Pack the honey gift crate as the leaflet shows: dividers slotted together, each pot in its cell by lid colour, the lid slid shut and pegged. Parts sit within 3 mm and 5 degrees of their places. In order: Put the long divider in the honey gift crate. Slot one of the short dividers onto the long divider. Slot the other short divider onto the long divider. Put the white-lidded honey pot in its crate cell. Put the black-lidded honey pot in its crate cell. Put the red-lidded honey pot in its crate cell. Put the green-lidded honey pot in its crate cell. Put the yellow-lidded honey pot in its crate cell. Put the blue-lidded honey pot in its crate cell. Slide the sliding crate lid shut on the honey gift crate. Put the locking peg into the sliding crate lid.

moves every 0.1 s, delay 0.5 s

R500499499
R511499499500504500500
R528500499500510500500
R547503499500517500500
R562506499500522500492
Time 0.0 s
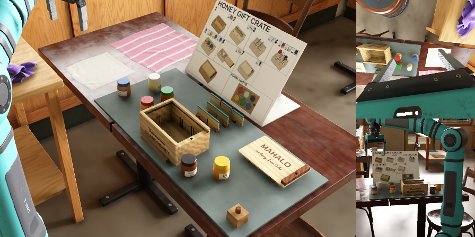C539 R423649539500600500417500556110

R570511499500524500500
R573514499500525500490
R574518499500526499500
R574520498500525499490
R574523498500525499500
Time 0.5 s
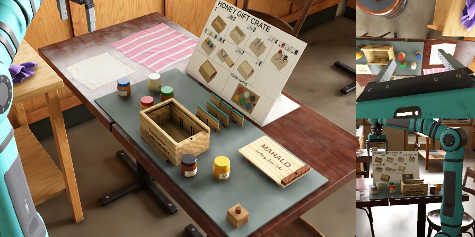C539 R434650539500600500426500567102

R573526499500525499490
R572528499500525499500
R571531499500524499489
R570533499500524499500
R569534499500524499490
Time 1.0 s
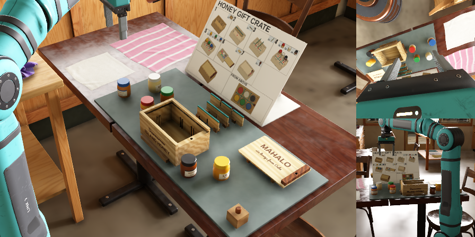C539 R460656539499600500450500586082

R568536499500525499500
R567538499500525499489
R566540499500526499500
R564542499500526499489
R561542499500526499500
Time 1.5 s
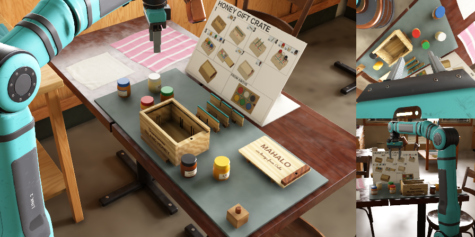C539 R488668539499600500481500598052

R557542499500526499495
R553542500500526499500
R548542500500526499500
R543541500500526499500
R538539499500526499500
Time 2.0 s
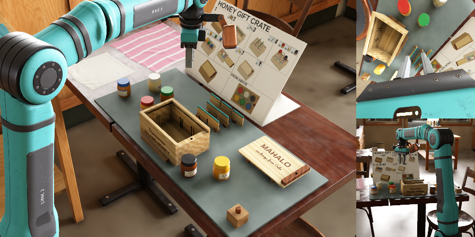C539 R516685539499600500519500598029

R532538499500527499500
R526536499500527500500
R518533500500525500500
R512529500500523500500
R507521500500518499500
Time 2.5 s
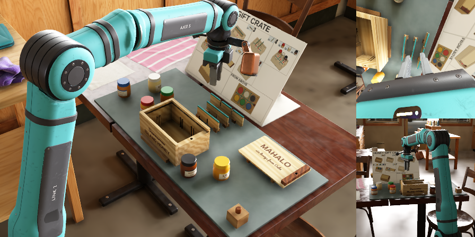C539 R535702539500600500552500585024

R503512499
hold
hold
R499499500
hold
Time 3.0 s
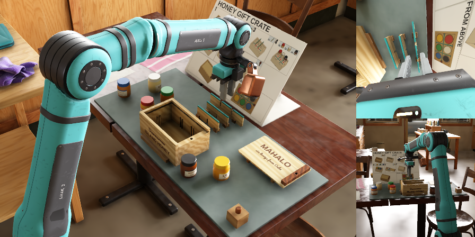C539 R543715539500600500577500563024

hold
hold
hold
R498497499
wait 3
R499501500
R499511500
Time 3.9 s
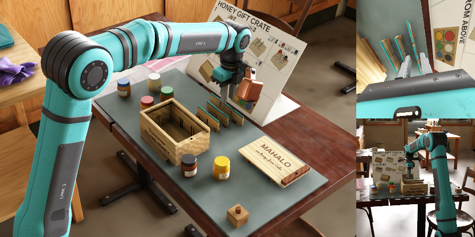C539 R544716539500600500580499560024

R499523501
R499528500
R499525500
R499515500
R499507499
hold
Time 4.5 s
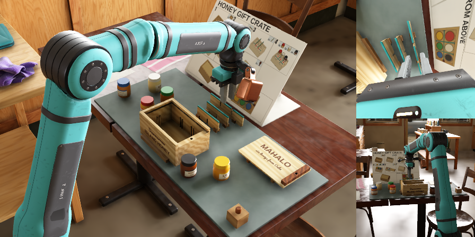C539 R543717539500600500580499560024

R500499500500500500476
hold
hold
hold
hold
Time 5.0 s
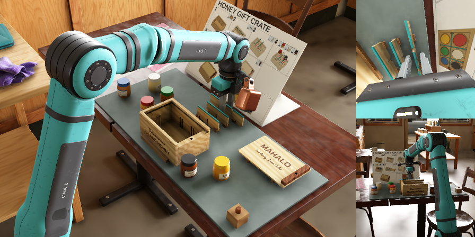C539 R543726539500600500580500560024

hold
R499486499
R497473498
R488458491
R476452482
R464453473
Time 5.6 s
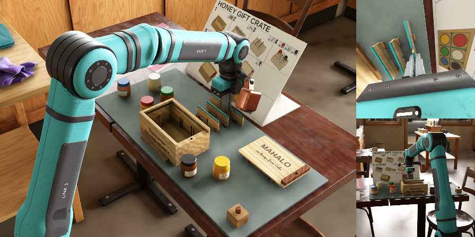C539 R543726539500600500580500560003

R455457466
R449464462
R446470460
R445474459
R444479458
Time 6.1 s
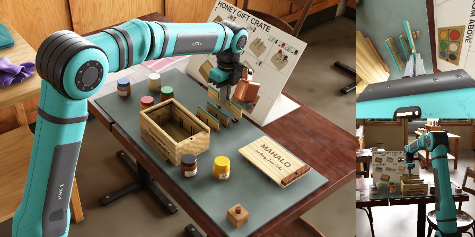C539 R538712535501600500580499560003

R443484457
R444491457
R452502463
R463511472
R478513483
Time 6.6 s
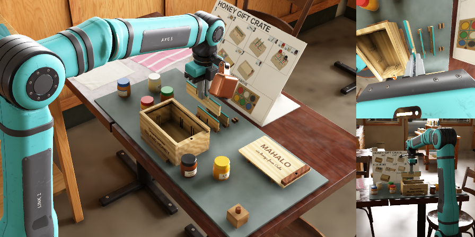C539 R520701521501600501580499560003

hold
hold
hold
R499499499
hold
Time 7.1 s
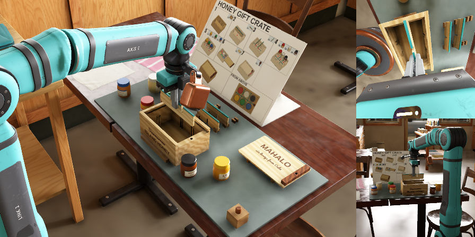C539 R501700507501600500580499560003

hold
R499503500
R499509500
R499519500
R499527499
R499531499
R499532499
R500529499
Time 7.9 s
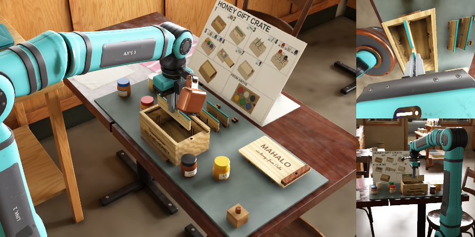C539 R499702506500600500580500560003

R500526499
R500523499
R499520499
R499516500
R499512500
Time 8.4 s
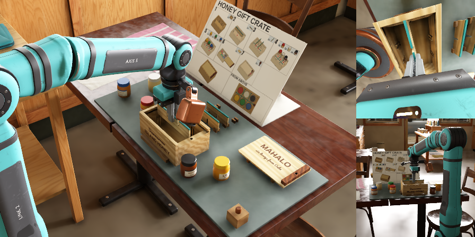C539 R499713506500600500580500560003

hold
R499503499
hold
hold
hold
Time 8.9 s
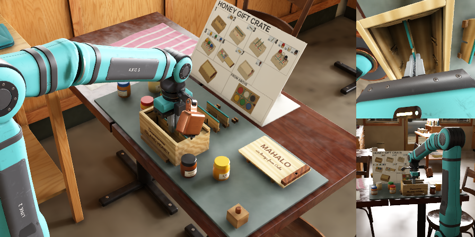C539 R499722506500600500580500560003

R500500500500500500517
hold
hold
R499499499
R499496499
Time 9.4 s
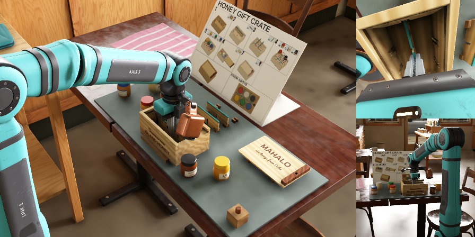C539 R499724506500600500580500560003

R499484499
R499469499
R500452500
R501440500
R507436504
R516440509500500500503
